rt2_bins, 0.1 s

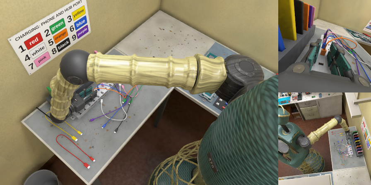R 568 -575 58, -75 -62 -23, -64 77 0, 28. Camera 506 108 1117, -17 -51 -84, -98 20 7

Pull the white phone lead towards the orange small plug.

0 129 129 129 128 128 128 191
